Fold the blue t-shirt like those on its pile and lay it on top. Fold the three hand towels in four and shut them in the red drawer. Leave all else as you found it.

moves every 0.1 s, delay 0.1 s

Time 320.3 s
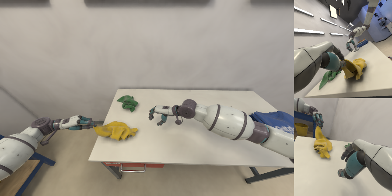C542 R516646355467594497426476562042t521527653i530589655m506589655e648592277 L408646344567571520432570479000t529432648i531415653m507444652e346608222 E500542

R514492514494506512500 L511467506500493500500
R513492514494506510500 L512466506500492500500m500508495e491486492
R512492513495505509500 L513466506501492499500e491485492
R511493512496504508500 L513466506501492499500
R510493512496504508500 L514465507500491500500m501503498
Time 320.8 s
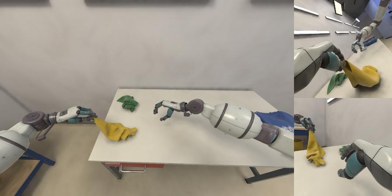C542 R523640362448585491438470573042t521527653i530589655m506589655e651591272 L414628347564571529435570470000t528432648i530415653m506447650e342601218 E500542

R510494511495504508500 L515467507500491500500
R509494511495504508500 L516466508501491499500e491479499
R509495511495504508500 L516466508501491499500e489474502
R508494511496504508500 L516466508500491500500e489472505
R508497510496504508500 L517468508500491500500e488468507
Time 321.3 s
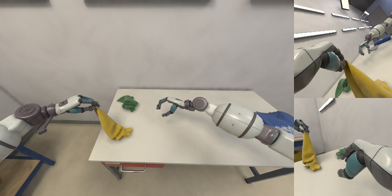C542 R528636368435575488449468580042t521527653i530589655m506589655e651594270 L422609352558571539441570460000t528432648i530415653m506448650e337589217 E500542

R507493511496504508500 L517466509501491500500
R507496510495504508500 L517468509500492500500
R506495510496504508500 L518468510500492500500
R506497509496504507500 L517470510500492500500
R504497507497503505500 L512479507501494500500e496465513
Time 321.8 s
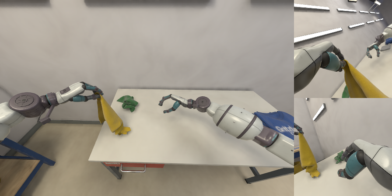C542 R531633374424563487459468586042t521527653i530589655m506589655e649599267 L431592357551572547447569450000t528432648i530415653m506448650e330565224 E500542

L507489504501497500500t498480489
R500499502499501501500 L503494502500498499500
L501494502
R501499502500501501500 L503495502500499500500
L504495503501498500500
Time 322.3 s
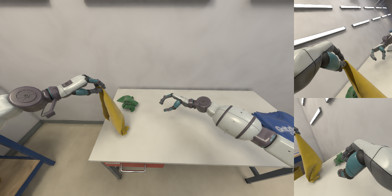C542 R532632376420559488464469588042t521527653i530589655m506589655e649601267 L435585360548572550451569447000t528431648i530414653m506448650e329553229 E500542

R501499502499500502500 L504493502
R501499502 L504493501500499500500
R501500501499501501500 L503494502
R501499501499501501500 L503494502500498501500
R501499502499501502500e501499500 L504493502499497501500
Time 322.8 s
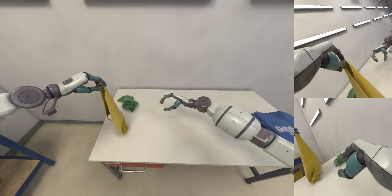C542 R532631377418557488465469589042t521527653i530589655m506589655e648602267 L437581361547572552452570447000t528431648i530414653m506448650e329550231 E500542

R502498504499501502500e501501501 L507488504499496500500
R503504503498502503500e500506500 L509487506499495500500
R503494506499502504500e499503499 L510475509501494500500
R504499504497502504500e498504499 L510479509500494500500e504525513
R503499506497502505500e496507498 L513477511500494500500e507532521
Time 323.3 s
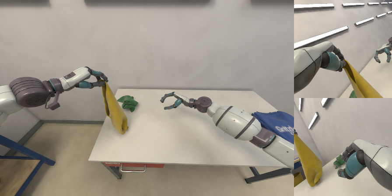C542 R533630379416552489469470590042t521527653i530589655m506589655e648603266 L440575363543573554455569443000t528431648i530414653m506448650e329556234 E500542

R504496508497503506500e496508498 L516470514501492500500e512541530
R505497509496504507500 L518469516501491500500
R505499509495504507500 L519470517500492500500
R504496510496504507500 L520470517500492500500
R503496509496503507500 L520472517500491500500t498480489
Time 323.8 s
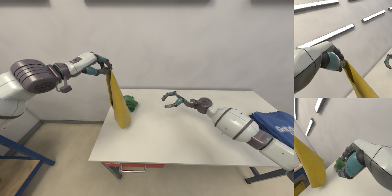C542 R535628383410542490477473594042t521527653i530589655m506589655e646607265 L448560371535573559463569437000t528431648i530414653m506448650e337576252 E500542

R503498509496503507500 L521474517500491501500
R502497510496504507500 L521475518500492501500
R502498510496504507500 L521476519500492500500
R502497511496505508500 L521479519500491500500
R501497511495505509500 L522479520501490501500i499518495
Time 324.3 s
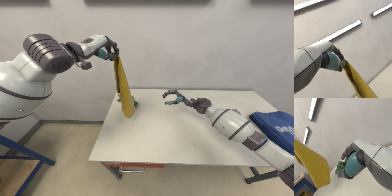C542 R537626388404529493486478597042t521527653i530589655m506589655e642612265 L459546381526573563473568432000t528431648i530413654m506448650e352586280 E500542

R500498511494505509500 L523480522501490501500
R500497513494505510500e485518498 L523482523500490501500
R500497513494506510500e483521497 L523483525500490501500
R500498513494506510500e483520497 L523484526500491500500
R500497514495506510500e482519498 L524484526500491500500
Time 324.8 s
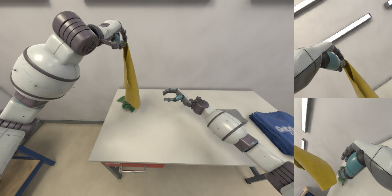C542 R537624395401511500499488599042t521527653i530589655m506589655e635620265 L470536393514574566485568428000t527430648i529413654m506447650e373585305 E500542

R500497514495505510500 L524485527500490501500
R500498513494505510500 L524488527500490501500e538483530
R501498511495504508500 L520491523500492501500
R500499507497503506500e490510499 L514493516500495500500
R499499503e493508498 L506497508
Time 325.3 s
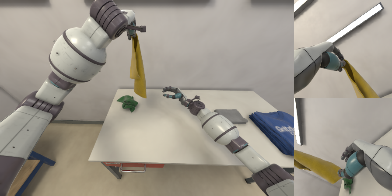C542 R537622403401493508508499600042t521527653i530589655m506589655e627627265 L482528407502574567497567426000t527430648i529413654m506447650e393577322 E500542

Re497503499
R499498500500501500500
hold
hold
hold
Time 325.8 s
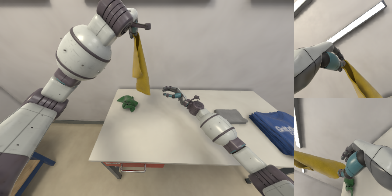C542 R537621404401491510510500599042t521527653i530589655m506589655e626629265 L483528409502574567499567426000t527430648i529413654m506447650e396576324 E500542

hold
E500499
E500487
L500500500 E500466
E500451
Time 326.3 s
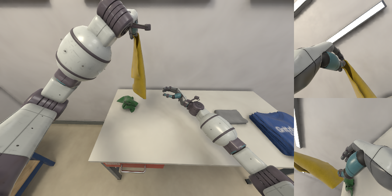C541 R537621404401491511511500599042t521527653i530589655m506589655e626629265 L483528409502574567499567426000t527430648i529413654m506447650e396577323 E500541

E500454
hold
hold
hold
hold
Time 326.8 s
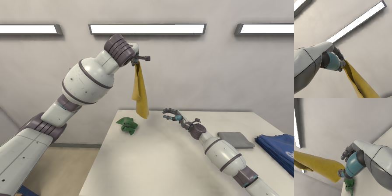C530 R537625403401491510511500599042t521527653i530589655m506589655e626633264 L483532408502574567499567426000t527430648i529413654m506447650e396580322 E500530

hold
hold
hold
hold
hold
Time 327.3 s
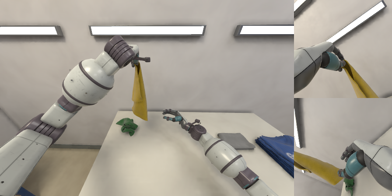C530 R537625403401491510511500599042t521527653i530589655m506589655e626633264 L483532408502574567499567426000t527430648i529413654m506447650e396580322 E500530

hold
hold
hold
hold
hold
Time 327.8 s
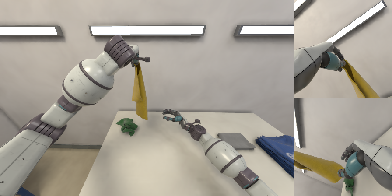C530 R537625403401491510511500599042t521527653i530589655m506589655e626633264 L483532408502574567499567426000t527430648i529413654m506447650e396580322 E500530

hold
hold
hold
hold
hold
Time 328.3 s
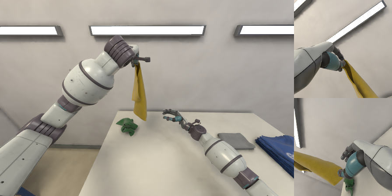C530 R537625403401491510511500599042t521527653i530589655m506589655e626633264 L483532408502574567499567426000t527430648i529413654m506447650e396580322 E500530

hold
hold
hold
hold
hold
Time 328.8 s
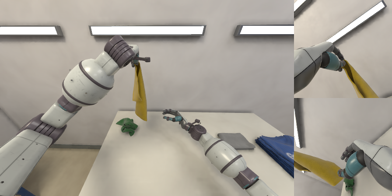C530 R537625403401491510511500599042t521527653i530589655m506589655e626633264 L483532408502574567499567426000t527430648i529413654m506447650e396580322 E500530

hold
hold
hold
hold
hold
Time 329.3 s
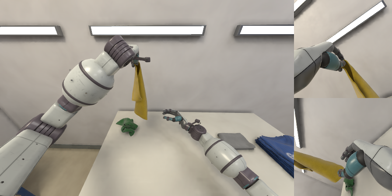C530 R537625403401491510511500599042t521527653i530589655m506589655e626633264 L483532408502574567499567426000t527430648i529413654m506447650e396580322 E500530

hold
hold
hold
hold
hold
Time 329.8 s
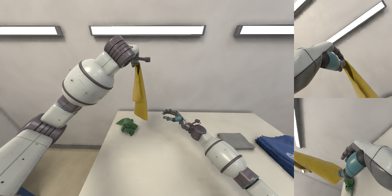C530 R537625403401491510511500599042t521527653i530589655m506589655e626633264 L483532408502574567499567426000t527430648i529413654m506447650e396580322 E500530

hold
hold
hold
hold
hold
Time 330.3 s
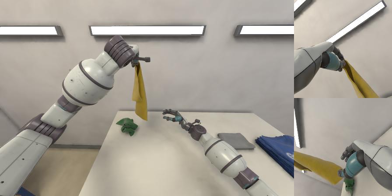C530 R537625403401491510511500599042t521527653i530589655m506589655e626633264 L483532408502574567499567426000t527430648i529413654m506447650e396580322 E500530

hold
hold
hold
hold
hold
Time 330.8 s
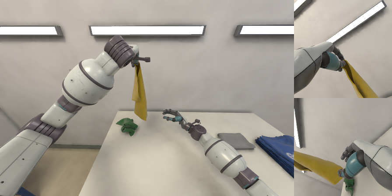C530 R537625403401491510511500599042t521527653i530589655m506589655e626633264 L483532408502574567499567426000t527430648i529413654m506447650e396580322 E500530

hold
hold
hold
hold
hold
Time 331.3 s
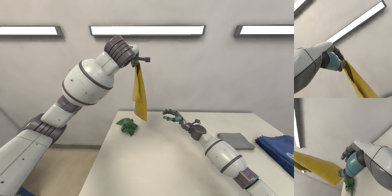C530 R537625403401491510511500599042t521527653i530589655m506589655e626633264 L483532408502574567499567426000t527430648i529413654m506447650e396580322 E500530

hold
hold
hold
hold
hold
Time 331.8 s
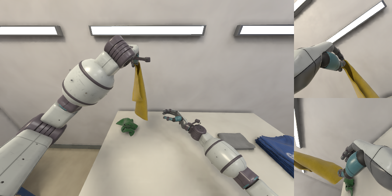C530 R537625403401491510511500599042t521527653i530589655m506589655e626633264 L483532408502574567499567426000t527430648i529413654m506447650e396580322 E500530

hold
hold
hold
hold
hold
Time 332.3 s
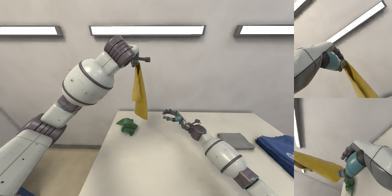C530 R537625403401491510511500599042t521527653i530589655m506589655e626633264 L483532408502574567499567426000t527430648i529413654m506447650e396580322 E500530

hold
hold
hold
hold
hold
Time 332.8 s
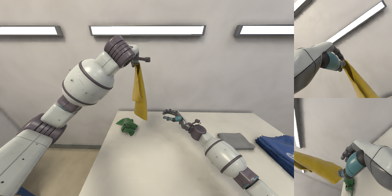C530 R537625403401491510511500599042t521527653i530589655m506589655e626633264 L483532408502574567499567426000t527430648i529413654m506447650e396580322 E500530

hold
hold
hold
hold
hold
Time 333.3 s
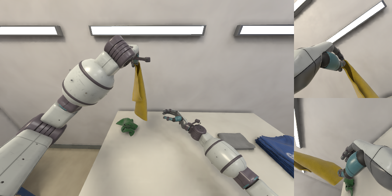C530 R537625403401491510511500599042t521527653i530589655m506589655e626633264 L483532408502574567499567426000t527430648i529413654m506447650e396580322 E500530

hold
hold
hold
hold
hold
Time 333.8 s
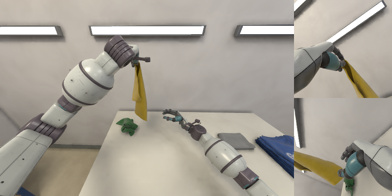C530 R537625403401491510511500599042t521527653i530589655m506589655e626633264 L483532408502574567499567426000t527430648i529413654m506447650e396580322 E500530

hold
hold
hold
hold
hold
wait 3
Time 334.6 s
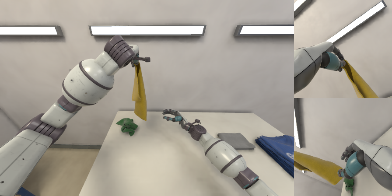C530 R537625403401491510511500599042t521527653i530589655m506589655e626633264 L483532408502574567499567426000t527430648i529413654m506447650e396580322 E500530

hold
hold
hold
hold
hold
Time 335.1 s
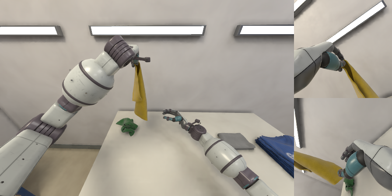C530 R537625403401491510511500599042t521527653i530589655m506589655e626633264 L483532408502574567499567426000t527430648i529413654m506447650e396580322 E500530

hold
hold
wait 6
L500500500501497499500
L500500500502494497500
L501501499503491495500
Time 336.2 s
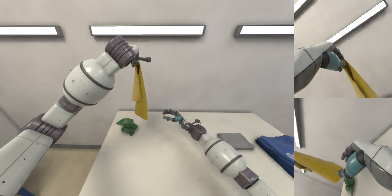C530 R537625403401491510511500599042t521527653i530589655m506589655e626633264 L483532408501574568502568426000t527430648i529413654m506447650e396581322 E500530

L501500499503489494500
L501500500503489493500
L501500500504488493500
L500501500504487493500
L501501499504488494500e516501506
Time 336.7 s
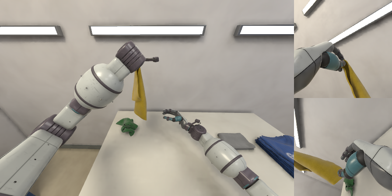C530 R537625403401491510511500599042t521527653i530589655m506589655e626633264 L483532408496570572525570433000t527430648i529413654m506447650e404584325 E500530

L501501499503488494500
L501500500503488493500
L501500500504488493500
L501500500504488494500
L501500500503487494500
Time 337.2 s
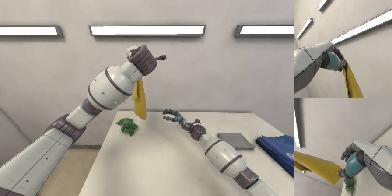C530 R537625403401491510511500599042t521527653i530589655m506589655e626633264 L483532408489566575547570446000t527430648i529413654m506447650e413586327 E500530

L501500500503487493500e518497506
L502500500504488493500
L501500500504488494500e523504504
L501501500503488494500
L501501501503488493500e535515501
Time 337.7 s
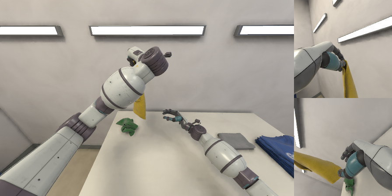C530 R537625403401491510511500599042t521527653i530589655m506589655e626633264 L484532408480563575566565463000t527430648i529413654m505447650e424586330 E500530

L501499501504488493500e546524498
L502501500504487493500e549526495
L501500500504487494500e546520495
L501500500504488494500e543515494
L500502500504488494500e541512494
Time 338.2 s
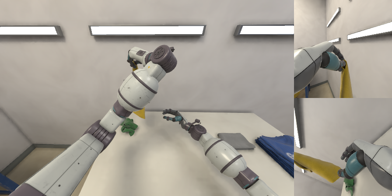C530 R537625403401491510511500599042t521527653i530589655m506589655e626633264 L484531408472561574580557483000t527430648i529413654m505447650e446596329 E500530

L500500500504487494500e539508494
L501500501504487494500e539504494
L502500501504488494500e537502493
L501500501504488494500e536500493
L500500501504487494500e536498493
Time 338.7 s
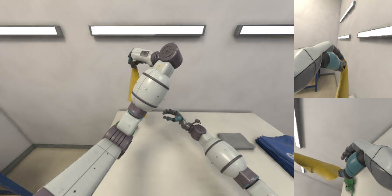C530 R537625403401491510511500599042t521527653i530589655m506589655e626633264 L484532408464560571588547505000t527430648i529413654m505446650e467600325 E500530

L500501501504488493500e535496493
L501500501503488493500e533494493
L501500500503490495500e527494494
L501500500502493497500e519496495
hold
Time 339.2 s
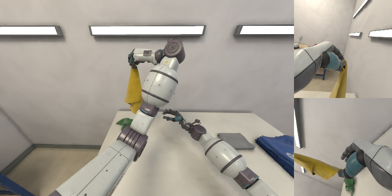C530 R537625403401491510511500599042t521527653i530589655m506589655e626633264 L484532408457560567590535526000t526430648i529413654m505446651e484598322 E500530

hold
L499501500500499500500
hold
hold
L501499500
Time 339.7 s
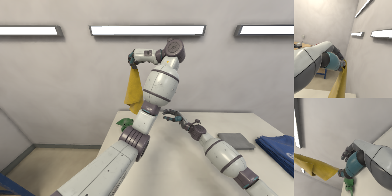C530 R537625403401491510511500599042t521527653i530589655m506589655e626633264 L484532408456561566590534528000t526430648i529413654m505446651e487597321 E500530

hold
hold
hold
hold
hold
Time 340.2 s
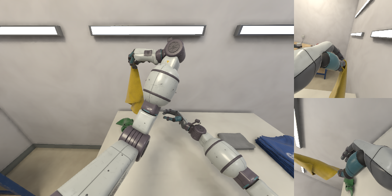C530 R537625403401491510511500599042t521527653i530589655m506589655e626633264 L484532408456561566590534528000t526430648i529413654m505446651e487597321 E500530

hold
hold
hold
hold
hold
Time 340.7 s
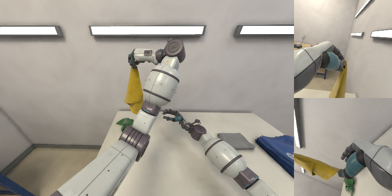C530 R537625403401491510511500599042t521527653i530589655m506589655e626633264 L484532408456561566590534528000t526430648i529413654m505446651e487597321 E500530

hold
hold
hold
hold
hold
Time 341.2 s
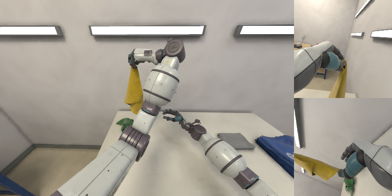C530 R537625403401491510511500599042t521527653i530589655m506589655e626633264 L484532408456561566590534528000t526430648i529413654m505446651e487597321 E500530

hold
hold
hold
hold
hold
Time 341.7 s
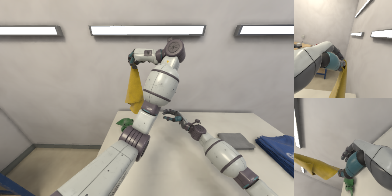C530 R537625403401491510511500599042t521527653i530589655m506589655e626633264 L484532408456561566590534528000t526430648i529413654m505446651e487597321 E500530

hold
hold
hold
hold
hold
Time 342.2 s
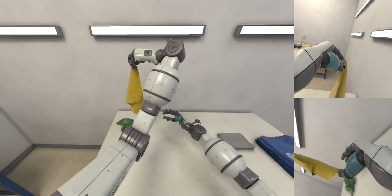C530 R537625403401491510511500599042t521527653i530589655m506589655e626633264 L484532408456561566590534528000t526430648i529413654m505446651e487597321 E500530

hold
hold
hold
hold
hold
